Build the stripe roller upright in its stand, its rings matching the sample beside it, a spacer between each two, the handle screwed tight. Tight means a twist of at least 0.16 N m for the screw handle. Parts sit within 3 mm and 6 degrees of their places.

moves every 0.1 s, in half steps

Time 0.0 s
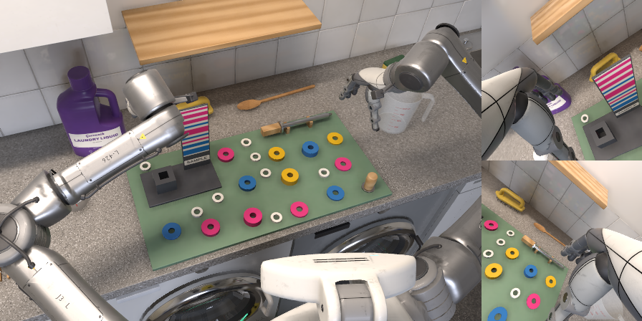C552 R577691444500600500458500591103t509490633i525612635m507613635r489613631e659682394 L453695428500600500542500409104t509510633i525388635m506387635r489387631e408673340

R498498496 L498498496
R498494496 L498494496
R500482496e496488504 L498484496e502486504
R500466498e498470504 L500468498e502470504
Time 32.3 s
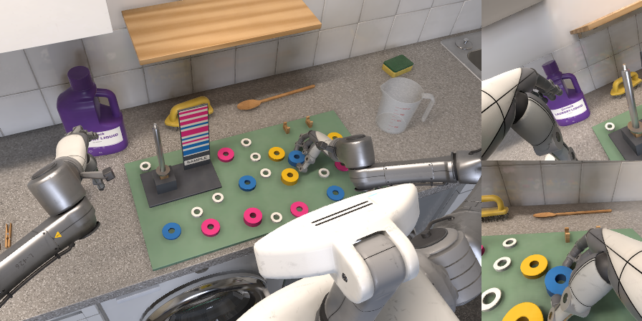C552 R548758462443582498498500600029t514518623i517580624m507547580r489543571e653689399 L423703409512591540534534413104t509510633i525388635m506387635r489387631e386676286

Rt500506502i501494498m500500496r500500497
Rt500508500i501493498
Rt500507500m500500497r500500497
R499494497t500508498i501493499m500500497r500500497
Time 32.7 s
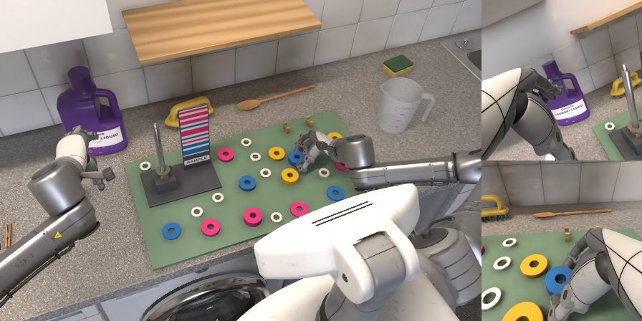C552 R548758461443582498498501600027t514519625i517578623m507547576r489543568e653689399 L423703409512591540534534413104t509510633i525388635m506387635r489387631e386676286

R497474496t500507498m500500497r500500497
R491450496t500507498m500500497r500500497
R468436483500502500500t500507498i501493499m500500497r500501497e487470518
R443434471500504500500t500507498m500500497r500501497e471480528
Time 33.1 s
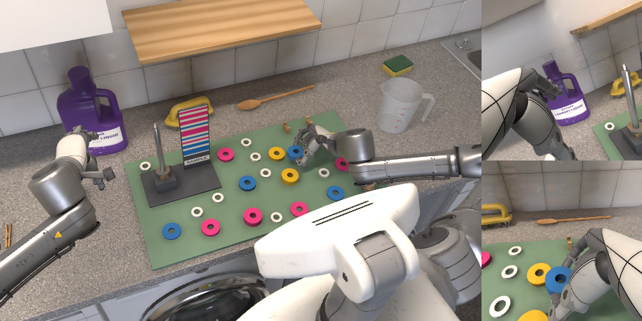C552 R545750460442582499498500600025t515520624i517577623m507547572r489544564e653685400 L423703409512591540534534413104t509510633i525388635m506387635r489387631e386676286

R424438464500504500500t500507497m500500497r500501497e456492537
R417442461500504500500e447496542
R415442460500506500500t500507498i501493498m500501498r500501498
R416440463
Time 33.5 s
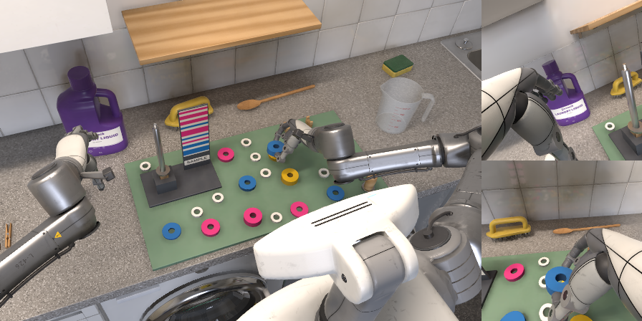C552 R530739454442582501502500600025t515521622i517577624m507547570r489545561e643683408 L423703409512591540535534413104t509510633i525388635m506387635r489387631e386676286

R417440465501504498500
R417440465501504498500e420498544
R416438467500506500500e413492543
R416438467e411488540
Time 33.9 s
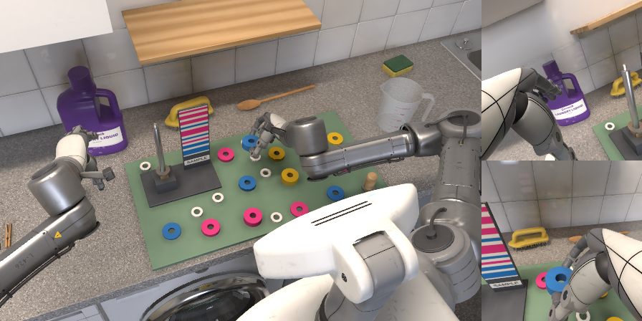C552 R510725446443582503506500600025t515521622i517577623m507548568r489546560e627683417 L423703409512591540534534413104t509510633i525388635m506387635r489387631e386676286

R419438471500504500500e406484535
R419434471500506500500e403480532
R421434472500506500500e399472528
R421434472500504500500
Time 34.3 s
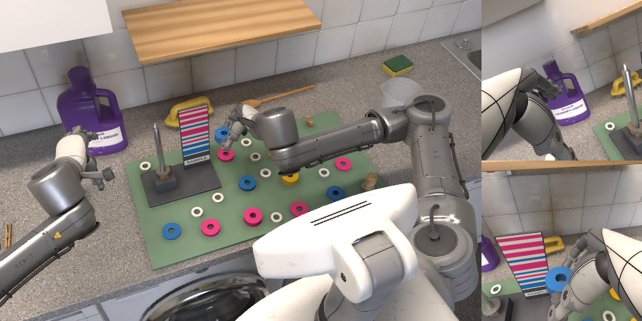C552 R493712441443582505510501600025t515521622i517577623m507548568r489546560e607679424 L423703409512591540535534413104t509510633i525388635m506387635r489387631e386676286

R421432472501504498500
R422430472502506501500
R424430473502506501500e401458504
R423434475500504500500
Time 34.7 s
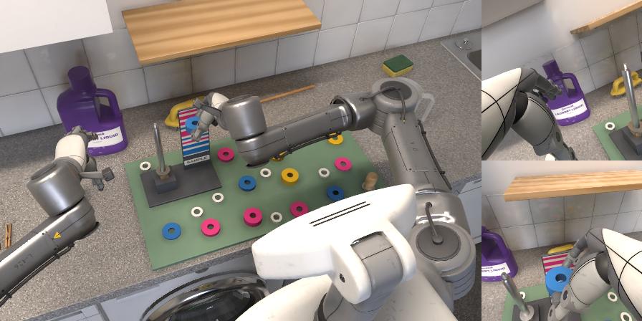C552 R475698436443582508513500599025t515521622i517577623m507548568r489546560e586671427 L422703409512591540535534413104t509510633i525388635m506387635r489387631e386676286

R415452482500504500500
R413474492500506500500
R424494502e420492487
R445504505502502501500
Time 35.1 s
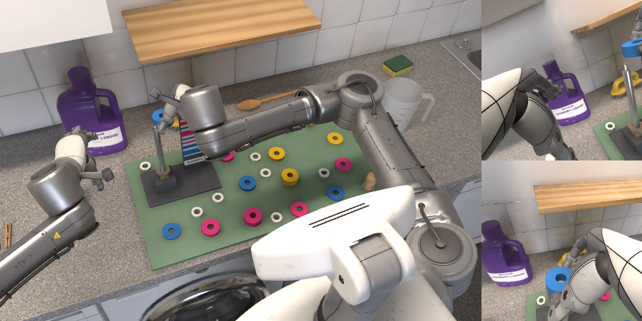C552 R457692434444583509517501599025t515521622i517577623m507548568r489546560e566666424 L422703409512591540535534413104t509510633i525388635m506387635r489387631e386676286

R473504505
hold
hold
hold
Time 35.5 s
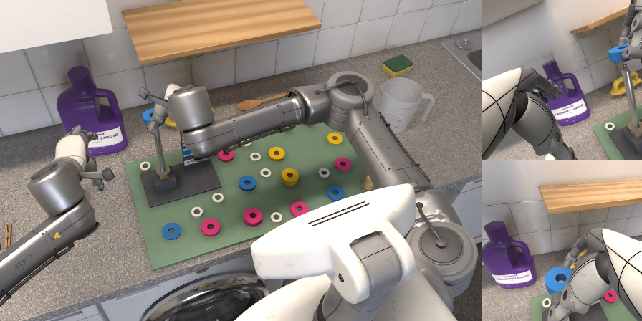C552 R453692435444582510517500599025t515521622i517577623m507548568r489546560e563666424 L422703409512591540535534413104t509510633i525388635m506387635r489387631e386676286

hold
hold
R503500499
R505500498
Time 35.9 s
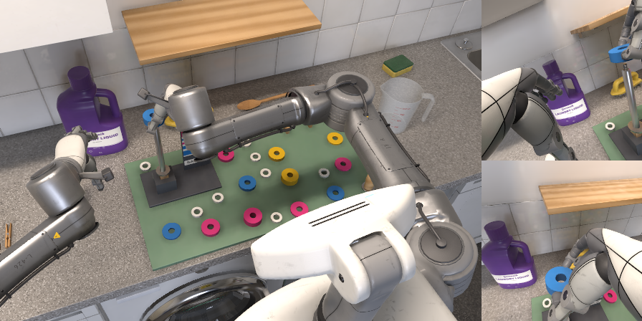C552 R453693435444582510517500599025t515521622i517577623m507548568r489546560e563667424 L422703409512591540535534413104t509510633i525388635m506387635r489387631e386676286

hold
hold
hold
R503512499505500503500
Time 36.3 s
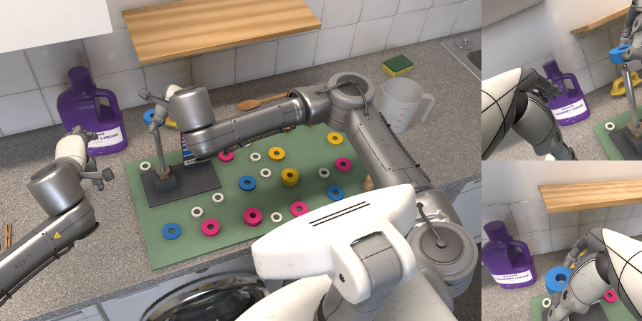C552 R453693435444582510517500599025t515521622i517577623m507548568r489546560e563667424 L422703409512591540535534413104t509510633i525388635m506387635r489387631e386676286

R505526498508500502500
R505538498506500501500
R503548499e496528498
R503568499e499538497
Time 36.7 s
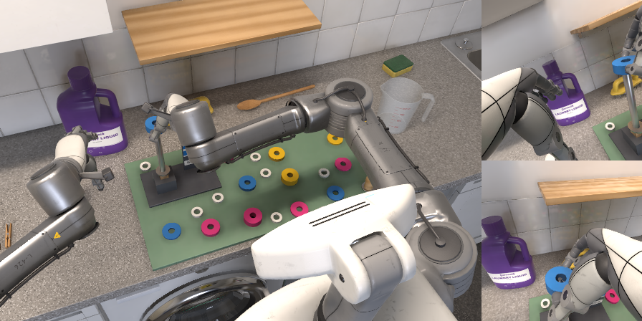C552 R453700435443581513517496598025t515521622i517577623m507548568r489546560e563672424 L422703409512591540535534413104t509510633i525388635m506387635r489387631e386676286

R504588497e500552496
R503602499e499562493
R503604499e498566490
R504604500e499564488
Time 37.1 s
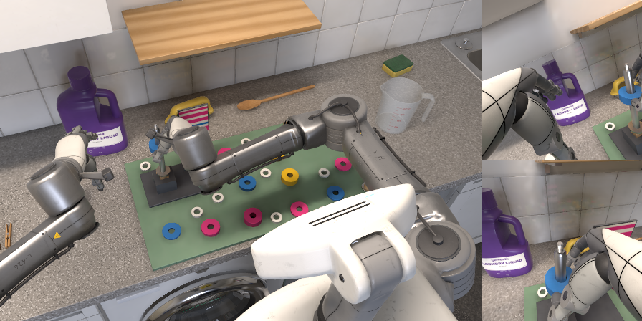C552 R453721435444582513517496598027t515520622i517578624m507548568r489546560e564683422 L422703409512591540535534413104t509510633i525388635m506387635r489387631e386676286

R505600498t501505500i501494499r500501500e500562487
R505580498t500502500i500497500e501552487
R504558497t500501500i500499500r500499500e498536490
R504532497t500500499i500500499r500499500
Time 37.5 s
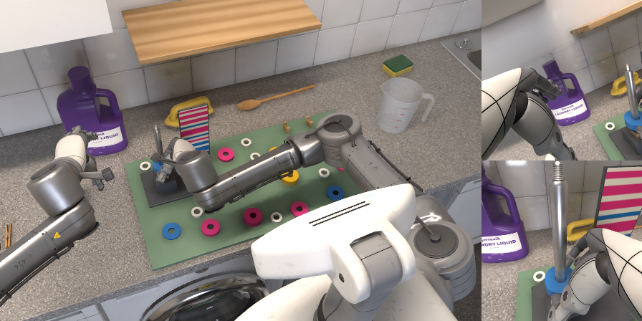C552 R453739435443581513517496598028t514519623i517579625m507548568r489546560e564694420 L422703409512591540535534413104t509510633i525388635m506387635r489387631e386676286

Ri500500499
R503500499t500499500i500500499
Rt499497503i500502500
Rt498490507i500508504m500499503r500499503
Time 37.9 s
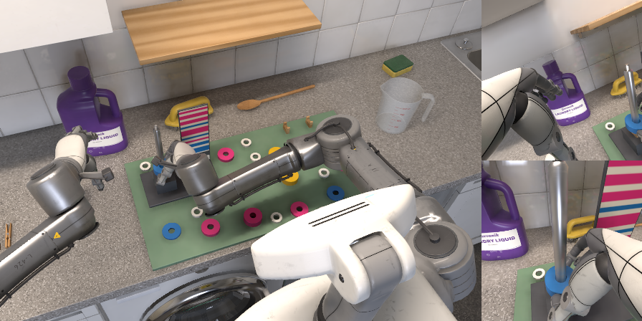C552 R453740435443581513517496598030t514518622i517581624m507548568r489545560e564695420 L422703409512591540535534413104t509510633i525388635m506387635r489387631e386676286

Rt498495505i499509505m500500506r500499506
Ri499505504m500500506r500499508
Rt501503499i500500501m500500507r500499506
R505496498i500498500m500499506r500499505
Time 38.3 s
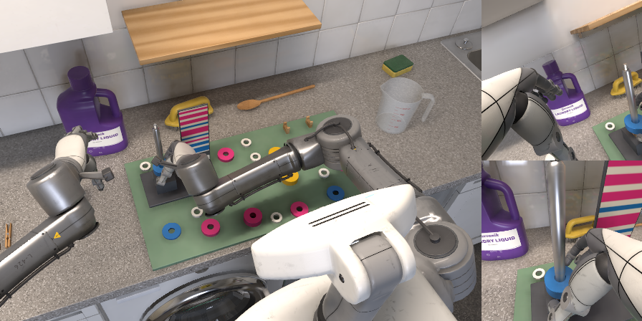C552 R453740435443581513517496598039t513513628i516589629m507548576r489544568e564695420 L422703409512591540535534413104t509510633i525388635m506387635r489387631e386676286

hold
Rm500500502
hold
hold
R519482491
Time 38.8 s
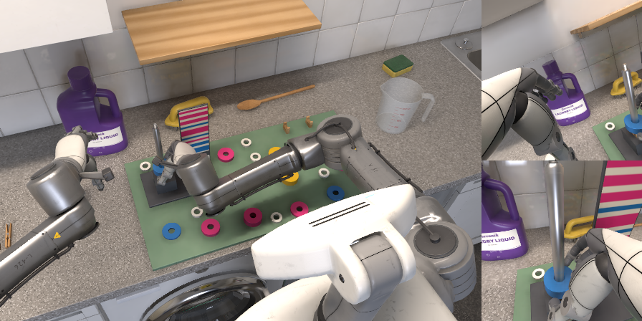C552 R454740435443581513517496598037t513514627i516588629m507547580r489543571e564695420 L422703409512591540535534413104t509510633i525388635m506387635r489387631e386676286

R541468479500502500500t500502499i500498498
R561472460500506500500t501505495i500495495e533494509
R572488445497510501500t502508495e533506505
R570516436496512500500t501503497i501496497e524528496
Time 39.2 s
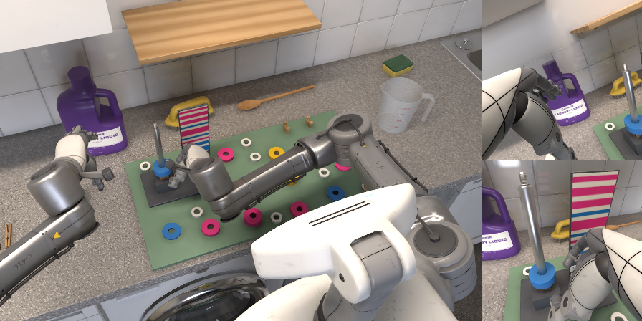C552 R463735429443581515520496598031t514517624i516584625m507547580r489543571e571694422 L422703409513591540534534413104t509510633i525388635m506387635r489387631e386676286

R563542432496514500500i500496499e513548486
R552562436496516498500t500499500i501495500e505558480
R543570445496514498500t500501500i500497500
R528568464496508498500t500504500e508566473
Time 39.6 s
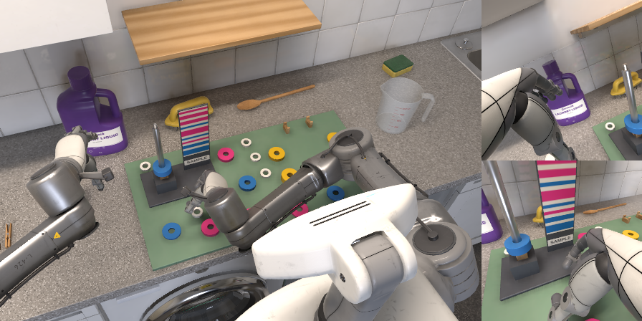C552 R476747415445582518531499595027t515519622i517578623m507547580r489543571e574705418 L422703409512591540535534413104t509510633i525388635m506387635r489387631e386676286

R514554484t501504500e510562474
R506532496t500499500
Rt500502499i501496499m500500499r500501499
Rt500501500i500500501m500500501r500500501
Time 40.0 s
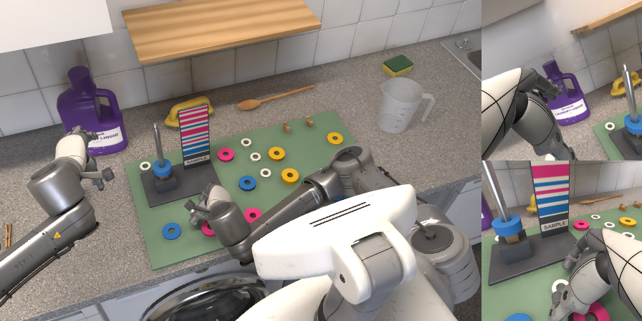C552 R477755413446582518532500595024t515521622i517577623m507547580r489543571e576714415 L422703409512591540535534413104t509510633i525388635m506387635r489387631e386676286

Rt500502500i500499500m500500501r500500501
R504500497i499502500
R503514499i500501500e504524486
R501528498t500501500i500498500e507542475
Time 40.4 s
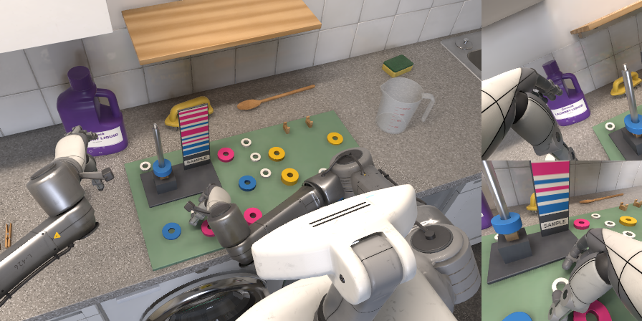C552 R477757413446582518532500595023t515523622i517577623m507547581r489543572e576715414 L422703409512591540535534413104t509510633i525388635m506387635r489387631e386676286

R501524498t501505500i501495500e505534480
R503510499
Rt501505500i501495500
Rt501504500i500495500
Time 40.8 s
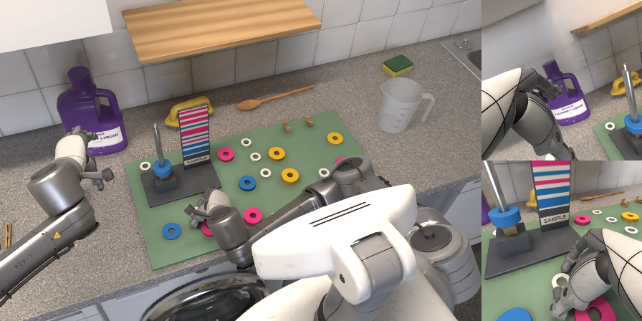C552 R477759413446582518532500595014t516529622i518571623m507547581r489543572e577720411 L422703409512591540535534413104t509510633i525388635m506387635r489387631e386676286

Rt501504500
Rt500504500i500495500
Rt500501499i500498499m500500499
Rt500504499i501495498m500500497r500500498
R503496499t500507498i501492496m500500496r500500497
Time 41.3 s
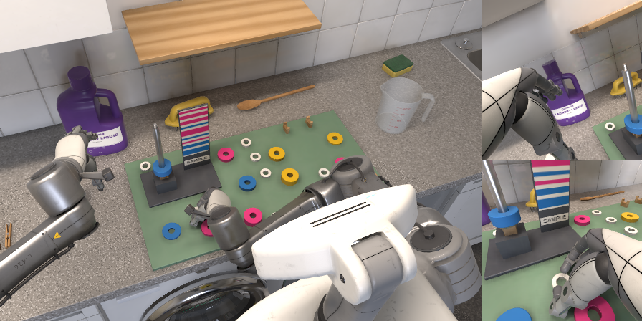C552 R477759413446582518532500595012t516529622i518570624m507547579r489543571e577720411 L422703409512591540535534413104t509510633i525388635m506387635r489387631e386676286

R501472498t500508498r500500497
R499446502t501509498m500500497r500500497e492478512
R492422507t501509498m500500497r500500497e486462520
R485406513500496500500t501509498m500500497r500500497e480450524
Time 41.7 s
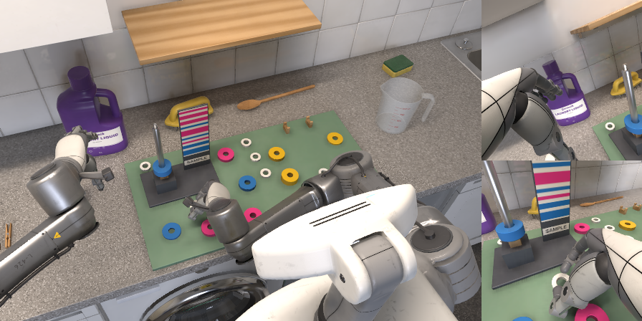C552 R476749414446582518532500595012t516530622i518570624m507547575r489543567e575716413 L422703409512591540535534413104t509510633i525388635m506387635r489387631e386676286

R479398517500494500500t501509497m500500497r500500497e477444525
R475396519500494500500e476442524
R475394519500494500500t501509497m500500497r500501497e475438521
R475396519500494500500e475438519
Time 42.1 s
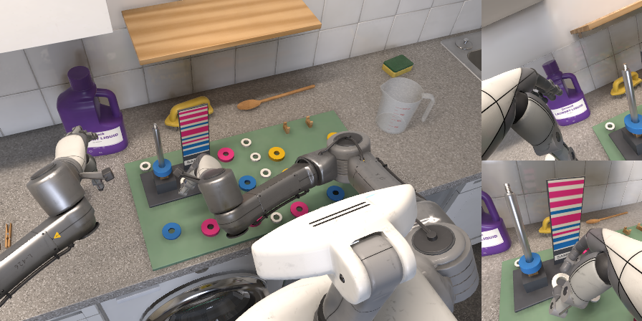C552 R471728418445582516528500596012t516530622i518570624m507547572r489544564e570703418 L422703409512591540535534413104t509510633i525388635m506387635r489387631e386676286

R475394521502494501500t500508498m500500497r500501498e476436518
R475394521502494501500e477434516
R475394519500494500500t500509498m500501498r500501498e481436513
R474398523500494500500e478436509
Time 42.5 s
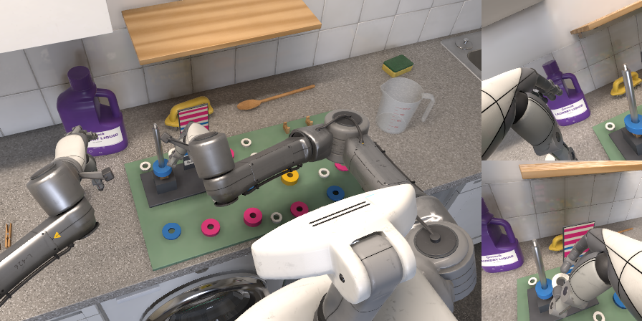C552 R465709422444582514524500597012t516530622i518570624m507547569r489545562e565690422 L422703409512591540535534413104t509510633i525388635m506387635r489387631e386676286

R464416538501492503500e480444506
R456440552501492503500t500508497r499501500e481458502
R457470553e483476499
R466496544502496501500e484490497
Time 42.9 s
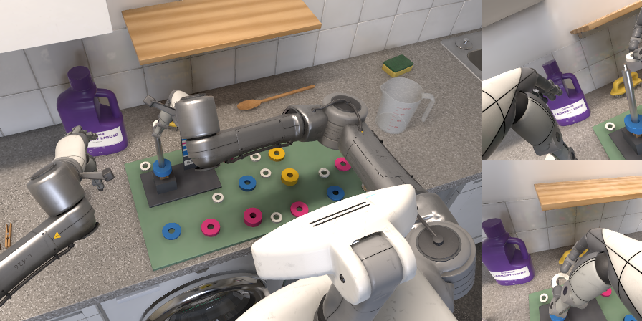C552 R457693430444582511519500598013t516530622i518570624m507548568r489546560e561680422 L422703409512591541535534413104t509510633i525388635m506387635r489387631e386676286

R484504525
R498502508t500509498m500501500
hold
hold
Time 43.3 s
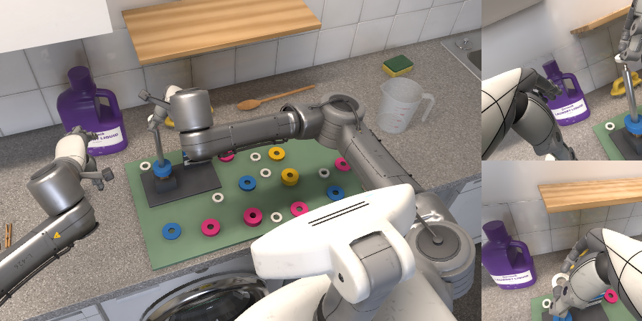C552 R453694435444582510517500598013t516530623i518570624m507549568r488546561e560679422 L422703409512591540535534413104t509510633i525388635m506387635r489387631e386676286

hold
hold
R501500498t500508497
R501500498t500508497
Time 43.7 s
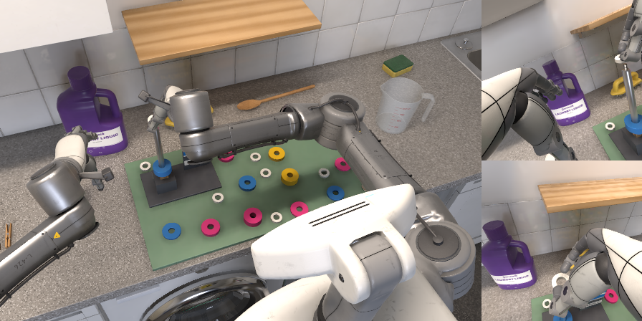C552 R453694435443582510517500598013t516530622i518570624m507549568r488546561e560680422 L422703409512591540535534413104t509510633i525388635m506387635r489387631e386676286

Rt500509497
Rt500509498
Rt500509498
Rt500508497
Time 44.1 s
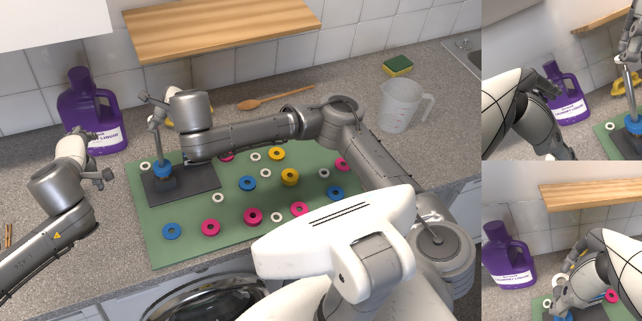C552 R453694435443582510517499598013t516530623i518570624m507549568r488546561e560680422 L422703409512591540535534413104t509510633i525388635m506387635r489387631e386676286

R505508498t500508497
R504524495499500502500t500508497
R504544497t500509498
R504558497t500509498
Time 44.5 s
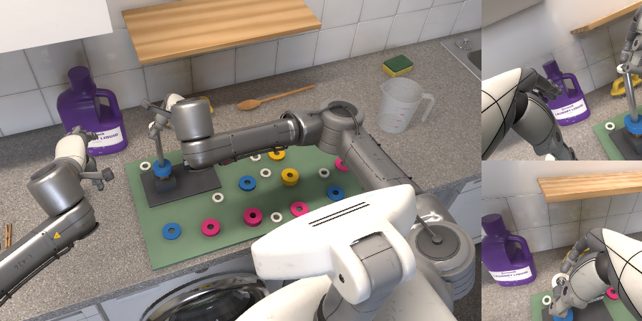C552 R453701435443582510517500598013t516530622i518570624m507549568r488546561e561684422 L422703409512591540535534413104t509510633i525388635m506387635r489387631e386676286

R503574499t500509498e510542493
R503594499t500508497e511548492
R504604497t500508497e510558487
R504606497t500508497e509562485
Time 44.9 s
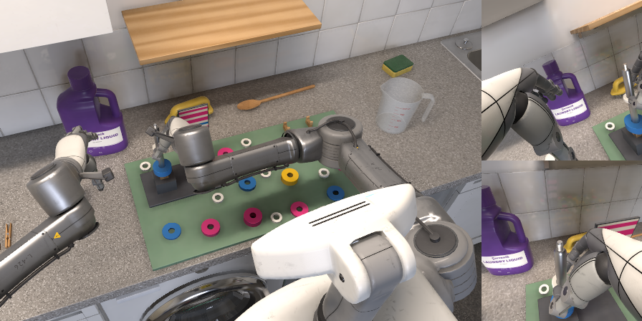C552 R453719435443582510518500598013t516530622i518570624m507549568r488546561e563694420 L422703409512591540535534413104t509510633i525388635m506387635r489387631e386676286

R504594497t500504499i501496499e508554484
R505574498t500500501i500499500e506542487
R505546498t500499500i500501500
R503522499
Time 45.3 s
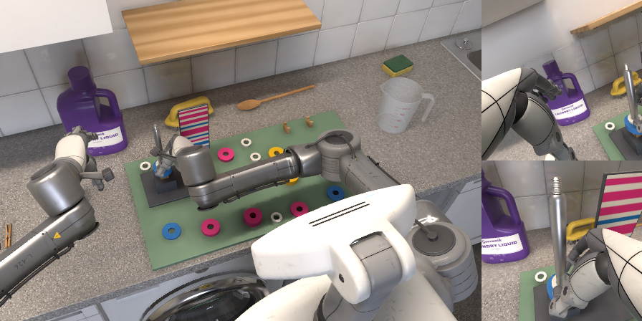C552 R453736435443582510517500598014t516529622i518570624m507549568r488546561e565703417 L422703409512591540535534413104t509510633i525388635m506387635r489387631e386676286

Rt500498500i500502500
R503498499t500497500i500503500m500500501r500500501
Rt499495500i499506500m500499506r500498505
Ri499506500m500498508r501497507
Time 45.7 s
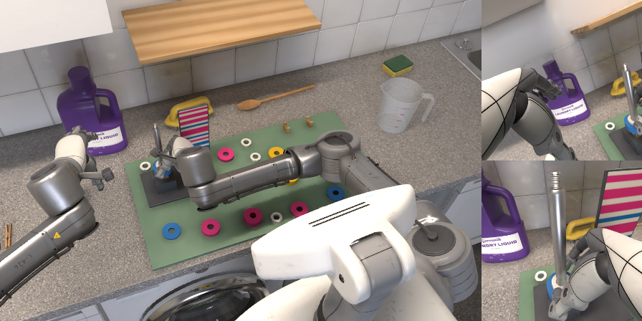C552 R453736435443581510517500598020t516525622i517575624m507548572r489545564e565704417 L422703409512591540535534413104t509510633i525388635m506387635r489387631e386676286

Rm500498508r501498507
Rm500500506r501499505
Rm500500504r500500503
R504496500r500500502
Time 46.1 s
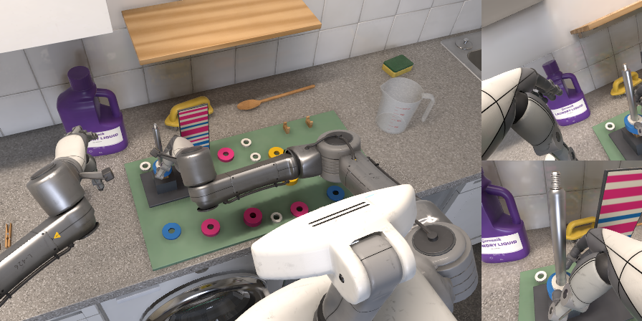C552 R453736435443581510518500598022t515524622i517578624m507547579r490543570e565704417 L422703409512591540535534413104t509510633i525388635m506387635r489387631e386676286

hold
R503496499r500500501
hold
hold
R524482491
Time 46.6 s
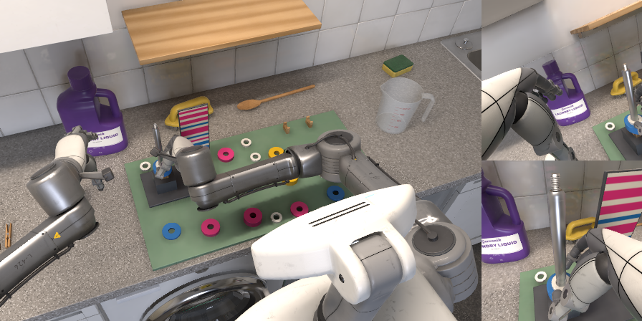C552 R453735435443581510518500598022t515524622i517578624m507547580r489543571e565703417 L422703409512591540535534413104t509510633i525388635m506387635r489387631e386676286

R547466485t500498500i500501500
R576468485500506500500t499495500i499505500e553492514
R595482490500512500500t498492503i499508503e566502511
R604506500500516500500i500508504e574514506
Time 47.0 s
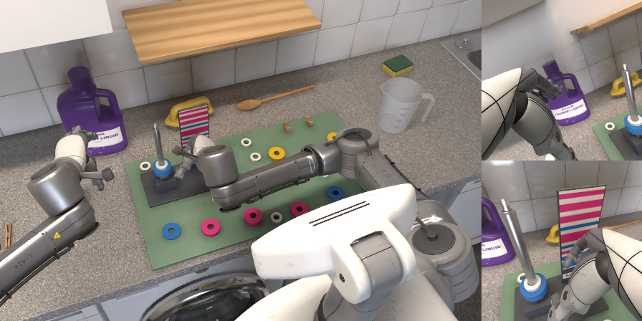C552 R470730432443581514523500597031t514518624i516585626m507547580r489543571e575703419 L423703409513591541534534413104t509510633i525388635m506387635r489387631e386676286

R604526509498518499500t499496503i500504503e575520500
R602536513499518497500
R602538513499520497500t500499501
R605540512498520499500e577524486
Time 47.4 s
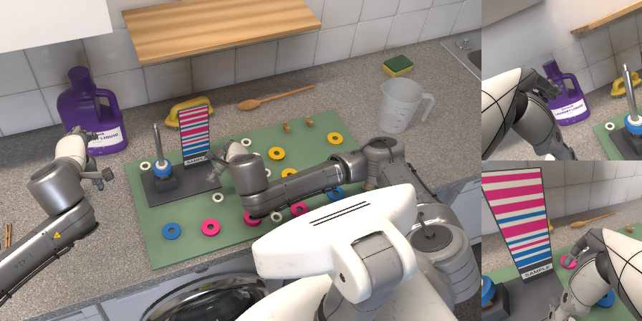C552 R491738435446581521536500593035t514515626i516587628m507547580r489543571e592708418 L422703409513591540535534413104t509510633i525388635m506387635r489387631e386676286

R603540511498520499500e580518485
R598548513501518498500t500499500e576520480
R583558510501516498500e564522477
R553560505500510500500e541524479
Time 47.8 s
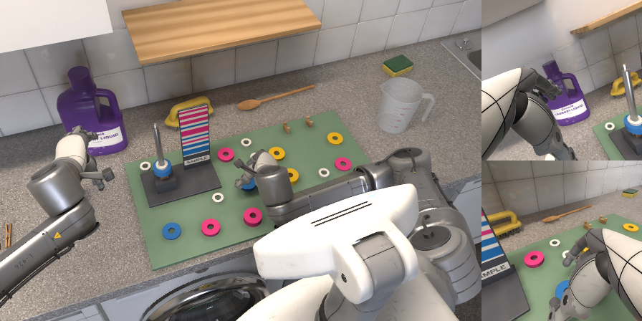C552 R510748438449582527547500588036t513514626i516587628m507547580r489543571e608712414 L423703409512591541534534413104t509510633i525388635m506387635r489387631e386676286

R524554500500506500500e517524483
R507532499
hold
hold
hold
